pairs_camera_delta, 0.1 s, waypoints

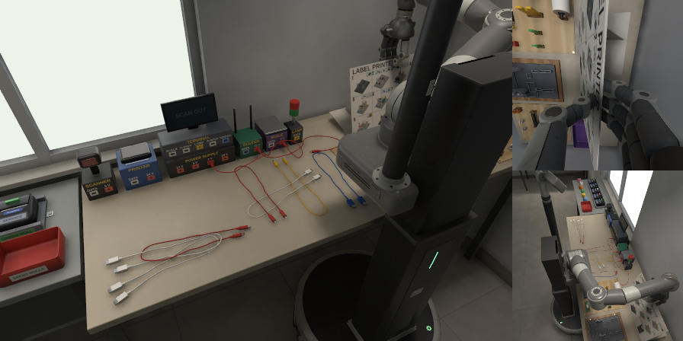R 576 -459 1394, 2 78 62, -40 -57 72, 0, tips 0 -12 175, 30 9 177, 0 9 178, -30 9 178. Base. Camera 816, -2 -78 -63

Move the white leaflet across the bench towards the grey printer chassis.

position x=-18 y=-12 z=+43 rotation rx=+0.4 ry=+0.1 rz=-0.1 thumb thumb_x=+0 thumb_y=+22 thumb_z=-12 index index_x=+0 index_y=-9 index_z=-3 middle middle_x=+0 middle_y=-11 middle_z=-5 ring ring_x=+0 ring_y=-12 ring_z=-5 | base forward=+0 left=+0 turn_left=-0.1
